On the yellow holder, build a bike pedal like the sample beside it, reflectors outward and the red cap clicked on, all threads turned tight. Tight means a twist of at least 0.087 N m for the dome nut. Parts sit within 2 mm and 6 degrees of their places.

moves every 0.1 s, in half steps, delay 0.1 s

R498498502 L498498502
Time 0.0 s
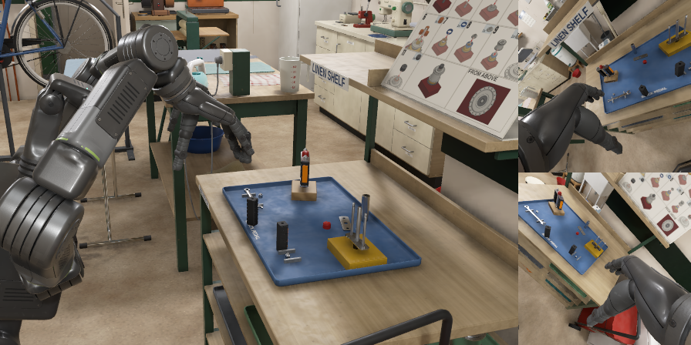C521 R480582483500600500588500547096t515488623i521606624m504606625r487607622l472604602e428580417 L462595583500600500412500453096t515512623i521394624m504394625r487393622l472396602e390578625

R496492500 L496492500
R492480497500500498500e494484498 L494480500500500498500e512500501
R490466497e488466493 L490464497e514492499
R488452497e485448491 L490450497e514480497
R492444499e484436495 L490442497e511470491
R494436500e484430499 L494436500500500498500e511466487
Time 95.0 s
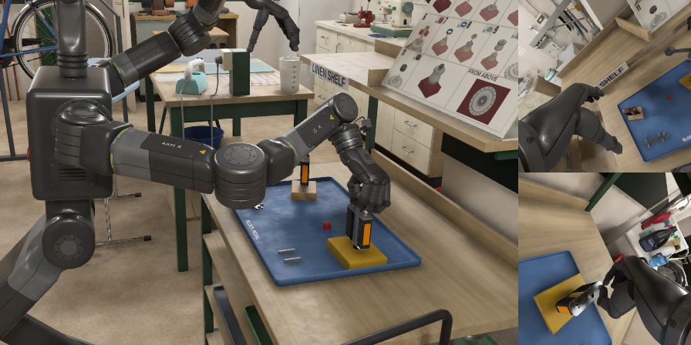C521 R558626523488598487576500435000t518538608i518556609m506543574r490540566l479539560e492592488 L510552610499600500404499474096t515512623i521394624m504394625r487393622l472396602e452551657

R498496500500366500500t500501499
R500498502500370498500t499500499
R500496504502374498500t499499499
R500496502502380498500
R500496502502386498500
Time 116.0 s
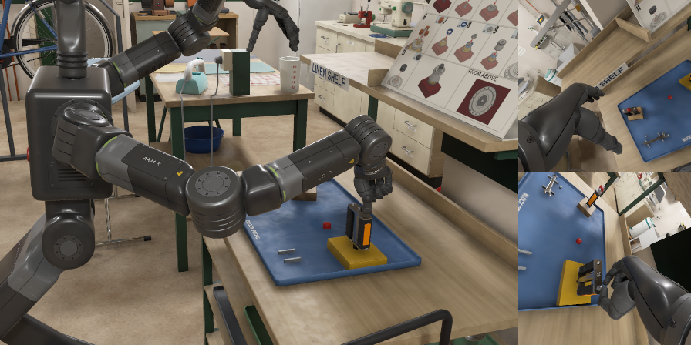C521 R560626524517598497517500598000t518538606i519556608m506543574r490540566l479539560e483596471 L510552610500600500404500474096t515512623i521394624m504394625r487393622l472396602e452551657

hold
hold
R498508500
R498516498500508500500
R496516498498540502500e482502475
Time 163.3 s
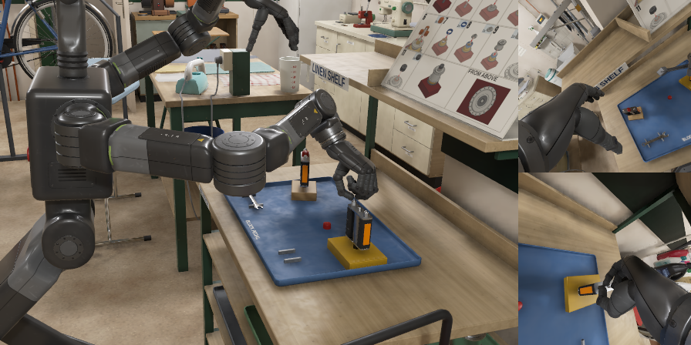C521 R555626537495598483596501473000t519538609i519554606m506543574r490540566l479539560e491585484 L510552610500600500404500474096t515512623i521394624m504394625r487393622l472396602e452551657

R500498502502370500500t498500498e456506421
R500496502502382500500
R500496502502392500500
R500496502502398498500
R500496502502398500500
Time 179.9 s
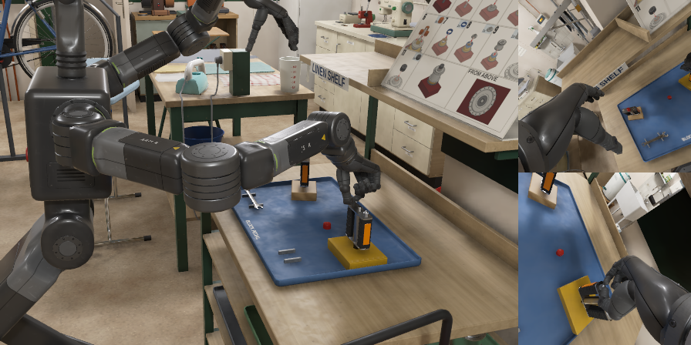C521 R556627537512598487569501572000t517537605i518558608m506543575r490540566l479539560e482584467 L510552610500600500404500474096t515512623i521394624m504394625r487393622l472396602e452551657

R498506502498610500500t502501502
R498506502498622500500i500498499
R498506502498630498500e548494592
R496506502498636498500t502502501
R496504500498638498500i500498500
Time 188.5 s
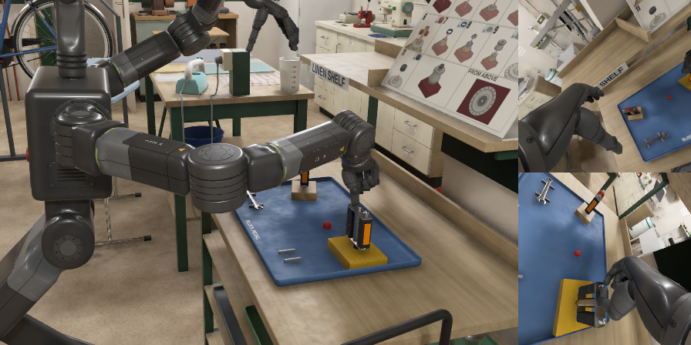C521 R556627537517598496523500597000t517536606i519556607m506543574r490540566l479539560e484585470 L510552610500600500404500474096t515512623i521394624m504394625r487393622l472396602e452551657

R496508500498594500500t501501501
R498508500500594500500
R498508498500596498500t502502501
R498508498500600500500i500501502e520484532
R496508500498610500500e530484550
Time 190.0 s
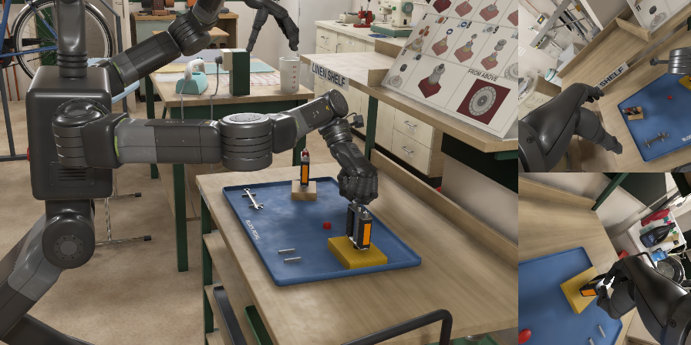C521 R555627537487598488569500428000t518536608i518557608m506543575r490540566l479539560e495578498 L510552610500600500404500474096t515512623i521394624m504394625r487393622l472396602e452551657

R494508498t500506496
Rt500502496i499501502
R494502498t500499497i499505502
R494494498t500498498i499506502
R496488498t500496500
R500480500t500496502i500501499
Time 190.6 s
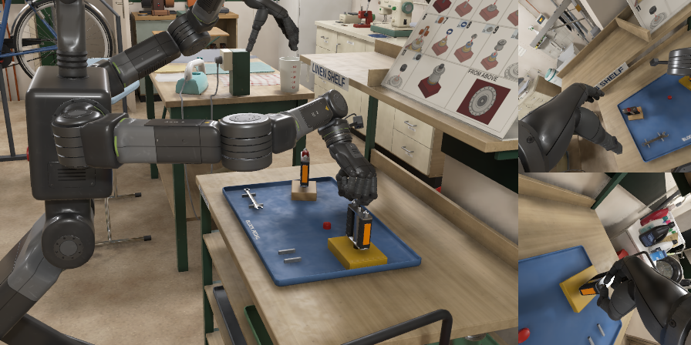C521 R554628537486598487568500427001t518536604i518561610m506543575r490540566l479539560e495579498 L510552610500600500404500474096t515512623i521394624m504394625r487393622l472396602e452551657

R498488500500494498500i500499498
R498498502500488498500
R498508500500474500500
R498512500500460500500
R498512498500434500500
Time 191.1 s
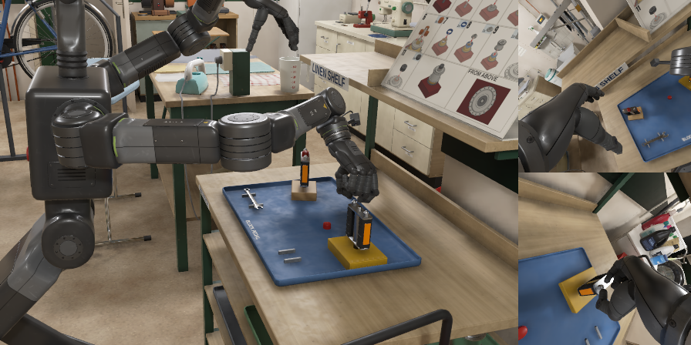C521 R554626537488598486574500433005t518533606i518562608m506543575r490540566l479539560e494578496 L510552610500600500404500474096t515512623i521394624m504394625r487393622l472396602e452551657

R498510500500410500500e476502422
R498506500502394500500e466500409
R498502500502390500500
R498498500502390500500
R500498502500390500500
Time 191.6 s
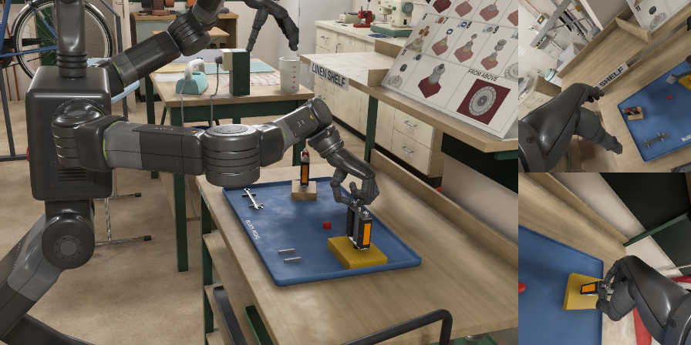C521 R555629536499598482600500497005t518532606i518562608m506543575r490540566l479539560e488579478 L510552610500600500404500474096t515512623i521394624m504394625r487393622l472396602e452551657

R500498502500392500500
R500498502502398500500e477508464
R500496502502426500500
R500496502502460500500
hold
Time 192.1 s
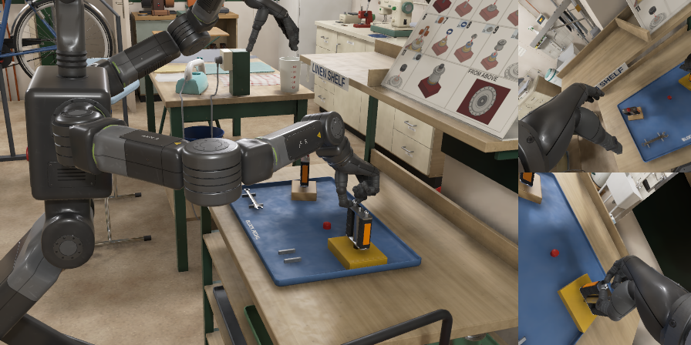C521 R556629537512598487570501571005t518532606i518562608m506543575r490540566l479539560e481581467 L510552610500600500404500474096t515512623i521394624m504394625r487393622l472396602e452551657

hold
hold
hold
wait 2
Rt500505500i501495500
hold
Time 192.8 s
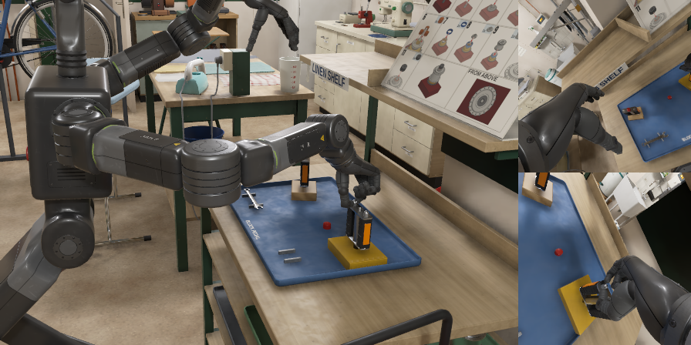C521 R556629537513598488567500575005t518533606i518562608m506543575r490540566l479539560e481581467 L510552610500600500404500474096t515512623i521394624m504394625r487393622l472396602e452551657

Ri501495500
Rt500497500
Rt500505496i501492496m500500498r500500499l500500499
Rt502514491i503486490m500500497r500500497l500500497
Rt502520487i504482486m500500497
Rt502519489i504483488m500500497r500500497l501500497
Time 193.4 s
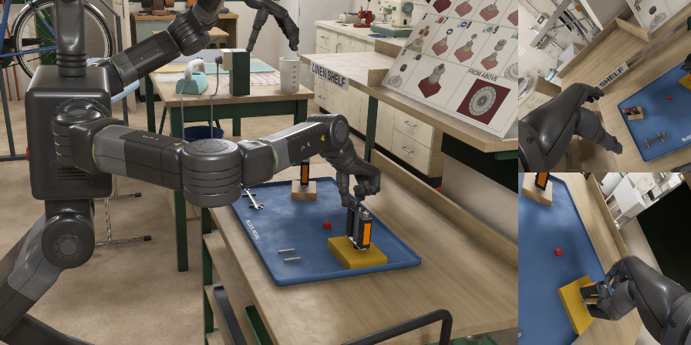C521 R556629537513598488567501575000t518536605i519557608m506543572r490540564l479539558e481581467 L510552610500600500404500474096t515512623i521394624m504394625r487393622l472396602e452551657

R498496502500510498500t502520488i504481487m500500497r500500497l501501498
R498496500500524498500m500500497l501501498
R498496500500538500500m500500497r500500497l500500498
R498498500500546500500m500500497r500500497l500500498
R498498500500548500500
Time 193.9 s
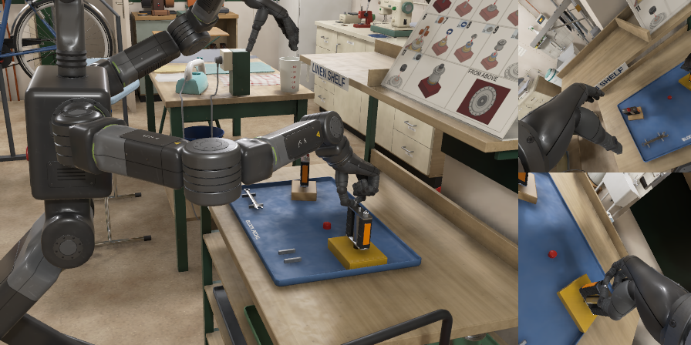C521 R556629537511598486578500562000t517536606i519557608m506543568r490540560l479540554e482581467 L510552610500600500404500474096t515512623i521394624m504394625r487393622l472396602e452551657

R496498500500548500500i504481486m500500497r500501498l500501498
R496498500500548500500e516490525
R496498498500550500500
R496498498500550500500t506520487m500501498r499501499l500501499
R496498500498550500500
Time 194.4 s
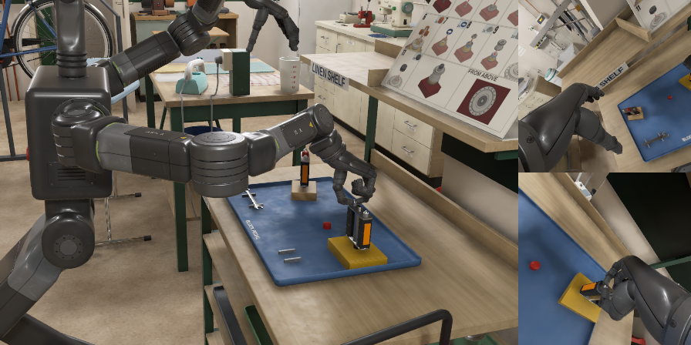C521 R555629537505599484596500527000t515536606i519557608m506543564r491541558l479541552e484579471 L510552610500600500404500474096t515512623i521394624m504394625r487393622l472396602e452551657

R496498500498540500500
Rt506520486m500501499r500501499l500500499
hold
Rt505516490i503485490r500501499
Rt505511493i503489493m500501499r500501499l500501499
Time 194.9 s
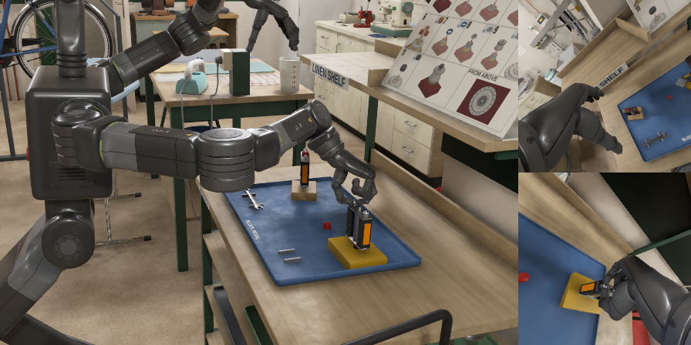C521 R555629536501598482600500506000t516536606i518557608m506545562r490542556l478542551e487579476 L510552610500600500404500474096t515512623i521394624m504394625r487393622l472396602e452551657

Rm500500499
Rt503513492i500486491r500501499
Rt504516490i495486490m500499501
Rt505517489i496484489r500501500l501499500
Rt505513492i499484489
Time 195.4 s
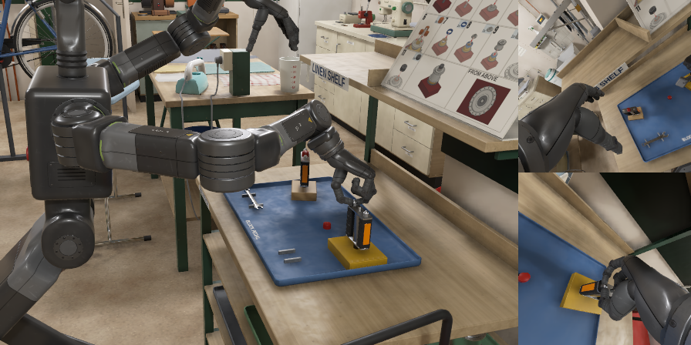C521 R555629536501598482600500506000t515536606i520557609m506545562r490543555l478543550e487579476 L510552610500600500404500474096t515512623i521394624m504394625r487393622l472396602e452551657

Rt502504498i503494497m500500499r500499500l500500501
Rt500499500i506500500r500499500l500501500
Rt499499500i504501500
Rt500498500i502502500
Rt500497500i501503500
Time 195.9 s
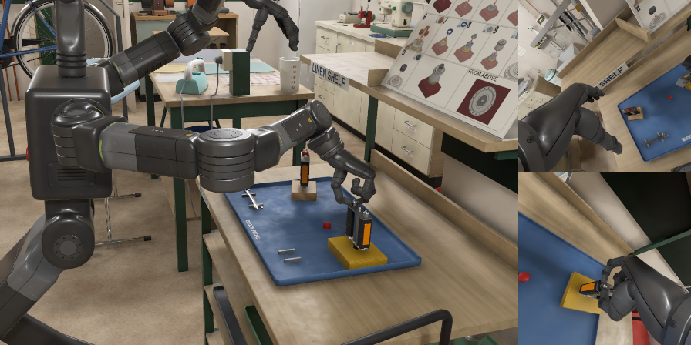C521 R555629536501598482600500506001t516535606i524557608m506545561r490542555l478543550e487579476 L510552610500600500404500474096t515512623i521394624m504394625r487393622l472396602e452551657

Rt501496501i500505500m500499504r500499502l501498502
Rt501497500i498505500m500499505l500498503
Rt501499500i497505500l500498503
R498496502r500499502
R498496502500502500500t500501500i498502500r500500502
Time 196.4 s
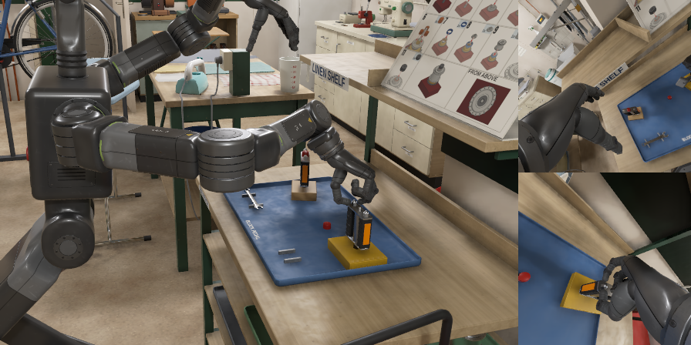C521 R555629536501598482600500506007t517531606i523563608m506544566r490541557l478541553e487579476 L510552610500600500404500474096t515512623i521394624m504394625r487393622l472396602e452551657

R498496502500508500500i499499500m500500502r500500502l501500502
R498496502500516500500i498498500m500500505r500500502
R496496504500522500500i498498500m500500506
R496498504500524500500t501500500i498499500m500500505r500500502l500500502
R496498504500524500500i498499500m500500503
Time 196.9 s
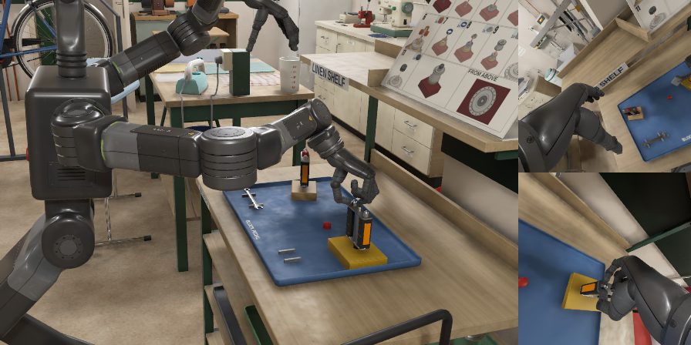C521 R555629537499598482600500495006t517532606i520563608m506544572r490541560l479540555e488579478 L510552610500600500404500474096t515512623i521394624m504394625r487393622l472396602e452551657

R498498502500522500500r500500502
R498498502500514500500i499500500m500500501r500500502l500500502e505492512
hold
Rr500500502
Rr500500502
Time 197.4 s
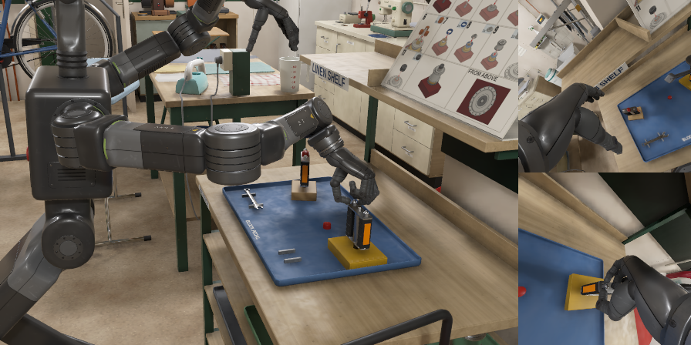C521 R555629537497598483599500483006t518532606i518562608m506544574r490541563l478540558e489578481 L510552610500600500404500474096t515512623i521394624m504394625r487393622l472396602e452551657

Rl500499501
hold
Rr500499501
Rl501499501
hold
R498496500500502498500
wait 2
R498496500498502500500
hold
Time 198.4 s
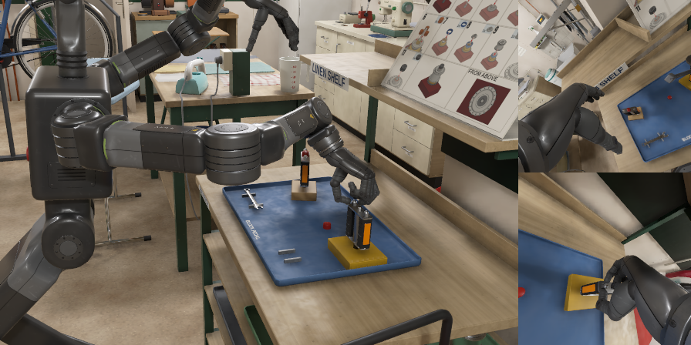C521 R555629537497599483598500483006t518532606i518562608m506544574r490540566l479539560e489578481 L510552610500600500404500474096t515512623i521394624m504394625r487393622l472396602e452551657

hold
hold
Rt500503500i500497500
Rt500505500i501495500
hold
Ri501495500
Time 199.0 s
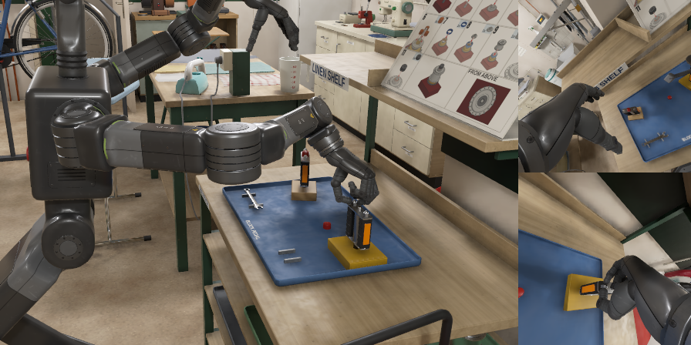C521 R555629536497598482598500482001t518535606i518559608m506544574r490540566l479539560e490578482 L510552610500600500404500474096t515512623i521394624m504394625r487393622l472396602e452551657

Rt500498499i500499499
Rt501506496i501492495m500500498r500500498l500501498
Rt502514491i503485490m500500497r500500497l501500497
R496498502t503519488i504482487m500500497
R496498502500504500500t502516490i503484490m500500497r500500497l501500497
R496498502502516500500t502515491i503485491m500500497r500500497
R496498500502532500500t502516490i504483490m500500497l500500497
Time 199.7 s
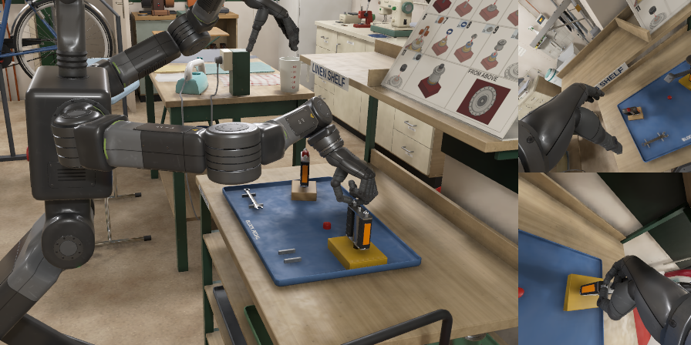C521 R555629536497598482598499481000t518536606i519557607m507544571r491540563l479539557e490578482 L510552610500600500404500474096t515512623i521394624m504394625r487393622l472396602e452551657

R496498502500544500500t502518488i503482488m500500497r499500497l500500498
R496498502500550500500t503519487i504481487m500500497l500500498
R496498502500552500500m500500497r500501497l500501498
R494500502500552500500m500500497r500501498
R494500502500552502500r500501498
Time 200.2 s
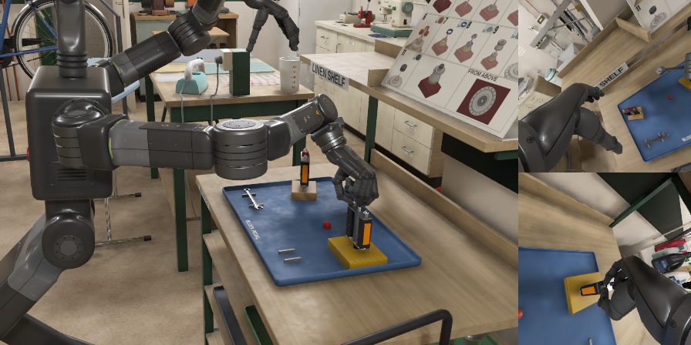C521 R555629537492599486586500450000t516536606i519557608m507544566r490540559l479539553e493579490 L510552610500600500404500474096t515512623i521394624m504394625r487393622l472396602e452551657

R494500502500548502500m500501498r500501499l500501499e513500549
R496498502500532500500
R496498502498514500500
Rr499501499l500501499
hold
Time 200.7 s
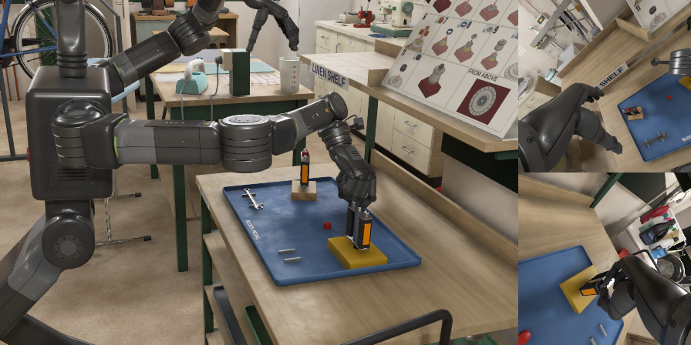C521 R554629537487599489567500426000t517537606i518557608m507545563r490541557l478541552e495579498 L510552610500600500404500474096t515512623i521394624m504394625r487393622l472396602e452551657

hold
Rt502514492i503486491
Rt501504498i501495498
Rt500499500i500501500
Rt500498500
Rt500497500i500502500
Rt500497500i499502500
Rt500497500i499503500
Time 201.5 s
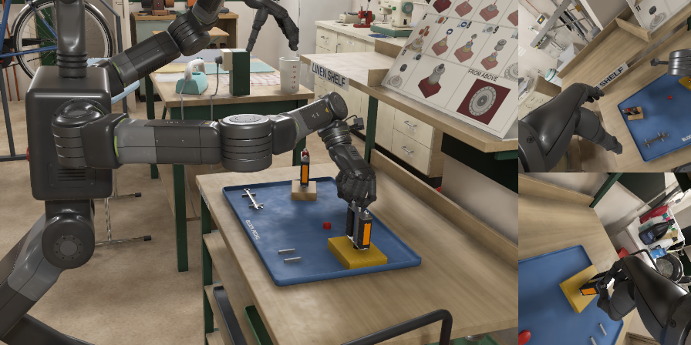C521 R554629537487598488567500426002t517535606i518559608m507545563r490542556l478542551e495579498 L510552610500600500404500474096t515512623i521394624m504394625r487393622l472396602e452551657

hold
Rm500499502r500500502l500499501
Ri500501500m500499506r500499504l500500503
Rm500498507l500499504
R498496500500494500500t500500501m500499507r500499506l501498506
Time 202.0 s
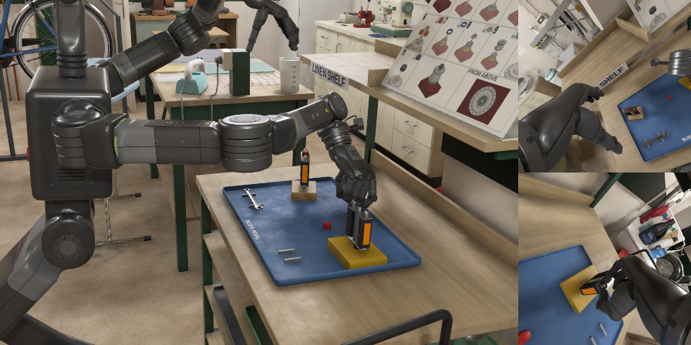C521 R554629537487598488567500426006t517532606i518562608m507544565r490542558l478541552e495579498 L510552610500600500404500474096t515512623i521394624m504394625r487393622l472396602e452551657

R498496500500486500500m500500505
R498498500500472500500m500501504r500499504
R498498500500454500500r500500502l500500502
R500498500502428500500r500500502
R500498500502404500500e472496416
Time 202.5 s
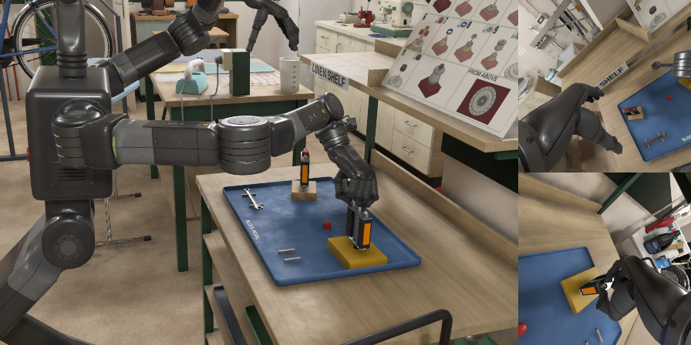C521 R554629536489598486578500438006t517532607i518562608m507543573r490540564l478539558e494579494 L510552610500600500404500474096t515512623i521394624m504394625r487393622l472396602e452551657

R500498500502390498500l501500501
R498498500500388498500
R498498502500388500500
R498498502500396500500e466506439
R500496502502432498500
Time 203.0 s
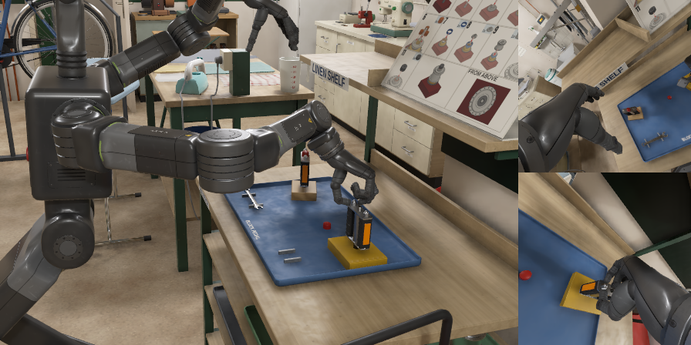C521 R555629536503598482598501518006t517532607i518562608m507544574r490540566l479539560e486580474 L510552610500600500404500474096t515512623i521394624m504394625r487393622l472396602e452551657

R500496502502470498500
hold
hold
hold
hold
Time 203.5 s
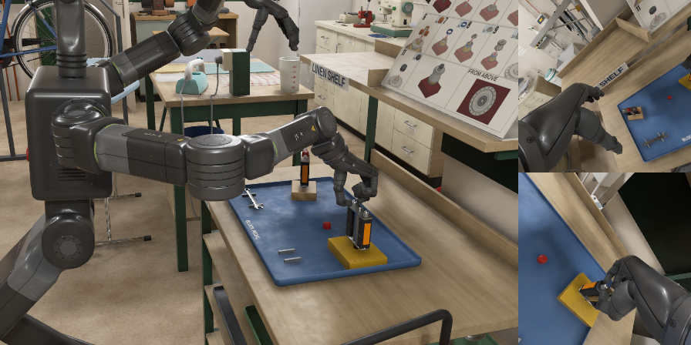C521 R555629537508598485589500546006t517532607i518562608m507544574r490540566l479539560e483580469 L510552610500600500404500474096t515512623i521394624m504394625r487393622l472396602e452551657

Rt500503500i500496500
Rt500505500i500495500
Ri501495500
Ri501494500
Rt500498499i500499499
Rt501506495i501491494m500500499r500500498l500500499
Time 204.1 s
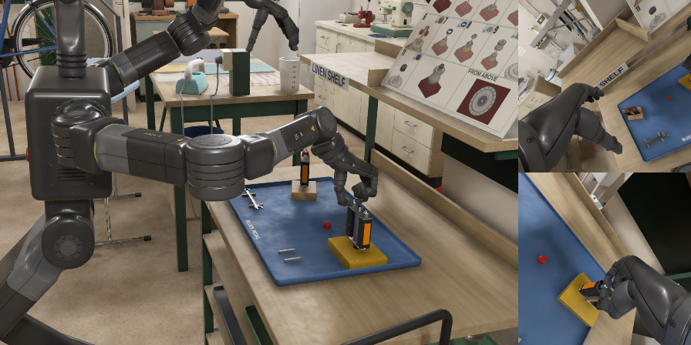C521 R555629536508598485589500546000t517535607i519557609m507544574r490540566l479539560e483580469 L510552610500600500404500474096t515512623i521394624m504394625r487393622l472396602e452551657

Rt502515490i503485489m500500497r500500497l500500497
Rt503519488i504482487
R496496502500502500500m500500497r500500497
R496496502500516500500t503520488i504481487m500500497r500500497l501501498
R496498504500532500500m500500497l501501498
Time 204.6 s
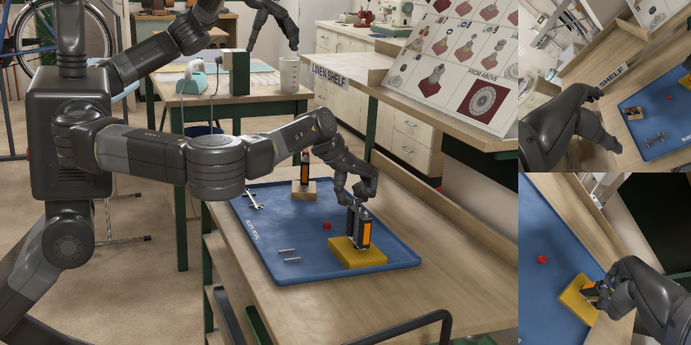C521 R555629536508599485589500545000t518536606i519557608m507544570r490540562l479539557e483580469 L510552610500600500404500474096t515512623i521394624m504394625r487393622l472396602e452551657

R496498502500542500500t503519488i504480487m500500497r500500497l501501498
R496498502500546500500m500500497l500500498
R496498502500548500500m500500497r500501497l500500498
R496498502500548500500
R494498500498548502500m500500497r500501498l500501498e519494537
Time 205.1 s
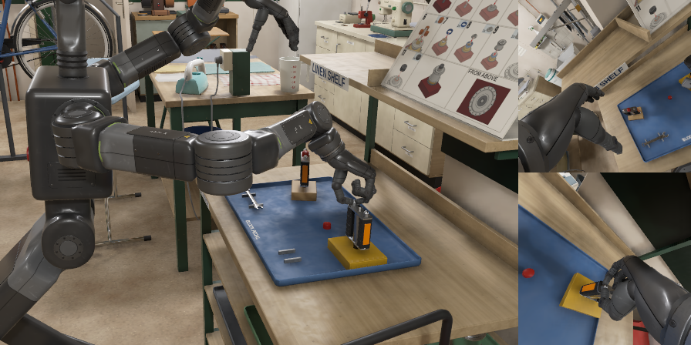C521 R555629537502599483599500512000t515536606i519557608m507544566r490541558l479540553e486579474 L510552610500600500404500474096t515512623i521394624m504394625r487393622l472396602e452551657

R494498500498548502500
R494498502498550502500
R494498502500546500500t506520486i504480485m500501499r500501499l500501499
R496498502500530500500
hold
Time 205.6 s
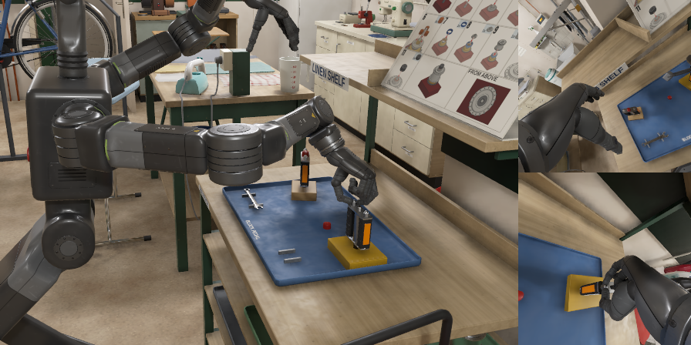C521 R555629536495599484597500474000t514536606i519557608m507544563r490542557l478542551e490579482 L510552610500600500404500474096t515512623i521394624m504394625r487393622l472396602e452551657

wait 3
Rt506514491i503485490r500501499
Rt502504498i501495498r500501500
Rt500499500i500501500r500499500
Rt500498500r500499500
Rt500497500i500502500
Rt500497500i500502500
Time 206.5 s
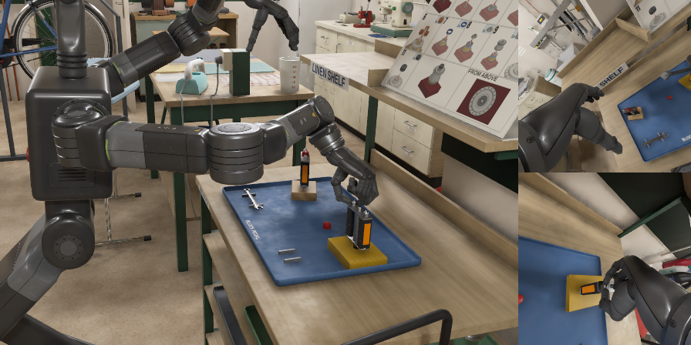C521 R555629536495599484596500472002t514535606i519558609m507545563r490542556l478542551e491579484 L510552610500600500404500474096t515512623i521394624m504394625r487393622l472396602e452551657

Rt500496500i500504500
Ri499504500
Rt500499500i499504500
hold
hold
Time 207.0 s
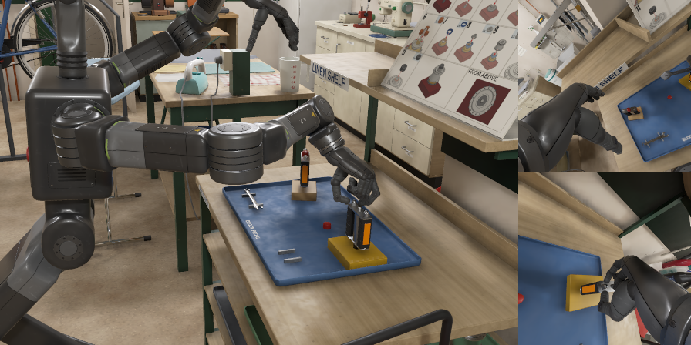C521 R555629536495599484596500472008t514531606i518563608m507545563r490542556l478542551e491579484 L510552610500600500404500474096t515512623i521394624m504394625r487393622l472396602e452551657

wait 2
R496498502500494500500
R496498500500486500500
R498498500500472500500i501499500e490496477
R498498500500458500500
R498498502500438500500
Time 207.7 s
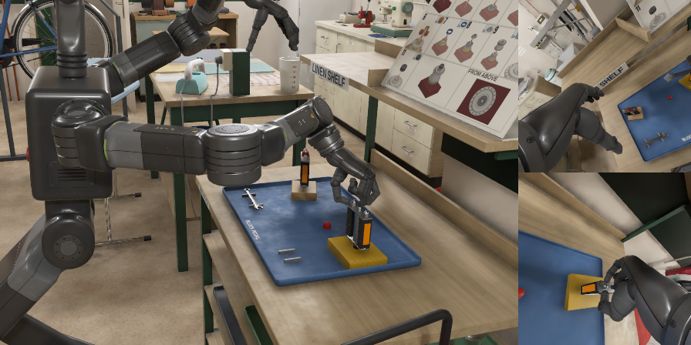C521 R555629536497599483599501484008t514532606i518563608m507545563r490542556l478542551e490579482 L510552610500600500404500474096t515512623i521394624m504394625r487393622l472396602e452551657

R498500500500422500500m500500501r500500501
R498500500500414500500
R498498502502420498500i499500500e473504454
R498498502502448498500
R500498502500476498500
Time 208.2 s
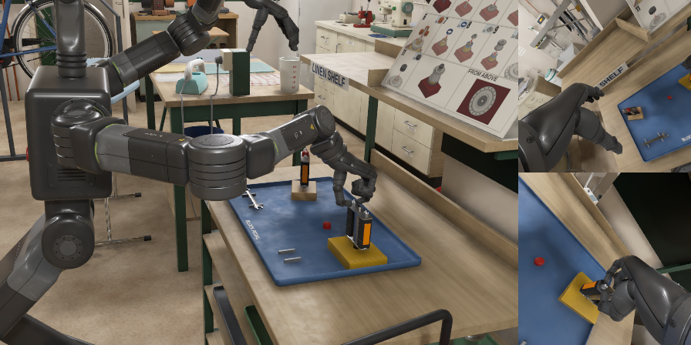C521 R555629536506599484592501539007t514532606i519563608m507545564r490542557l478542551e484580470 L510552610500600500404500474096t515512623i521394624m504394625r487393622l472396602e452551657

hold
Ri500501501
hold
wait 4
R496500500
Ri500501501
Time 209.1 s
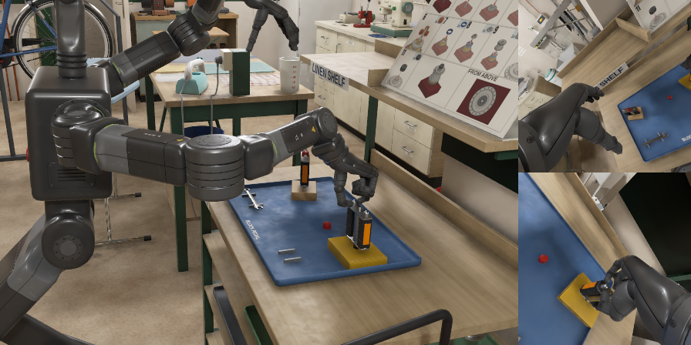C521 R555629536509599485588500548007t514532606i518563608m507545564r490542557l478542551e483580469 L510552610500600500404500474096t515512623i521394624m504394625r487393622l472396602e452551657

hold
hold
Rt504503500i500496500m499499511r500499509l501497509
Rt504505500i500495500
Ri500494500
Ri500495500l500500502
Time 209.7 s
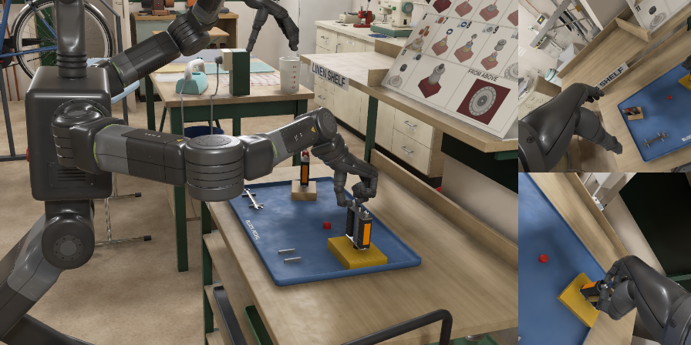C521 R555629536509599485588500548002t517535606i518559608m506543573r490540565l479539559e483580469 L510552610500600500404500474096t515512623i521394624m504394625r487393622l472396602e452551657

Rt500497500i500499500
Rt501505496i502492496m500500498r500500499l500500498
Rt502514491i503486490m500500497r500500497l501500497
Rt503519488i504482487
R496498502500504500500m500500497r500500497l501501497
R496498502500516500500t502518489i503480487m500500497r500500497
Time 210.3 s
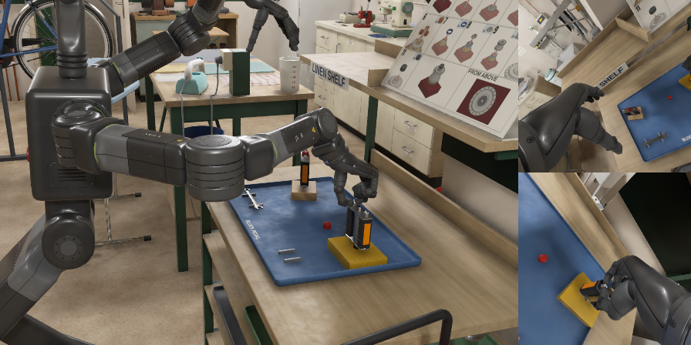C521 R555629536508599485588500548000t518536605i519557607m506543572r490541563l479539557e483580468 L510552610500600500404500474096t515512623i521394624m504394625r487393622l472396602e452551657

R496498502500532502500m500500497l500500498
R496498502498546502500i504480487m500500497r499500497l500500498
R496498502498554502500t503518488m500500497l500500498
R496498502498556500500m501500497r500501497l500501498
R496498500500556500500
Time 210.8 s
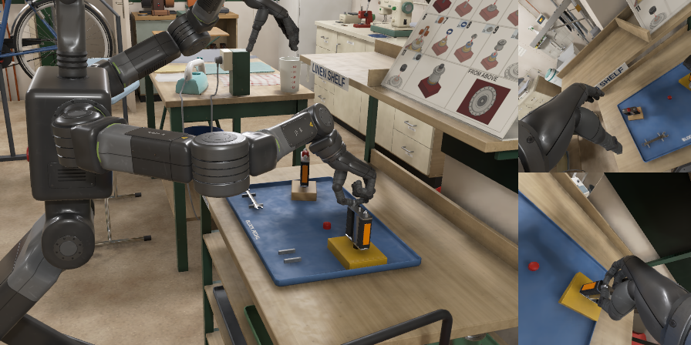C521 R555629536503599483597501523000t516537606i519557608m506544567r490540560l479540554e485579473 L510552610500600500404500474096t515512623i521394624m504394625r487393622l472396602e452551657

R494498500500558500500m500500497r500501498l500501498e523492546
R494500500500554500500
R496498502498536500500
Rt506519487m500501499r500501499l500501499
R496498502
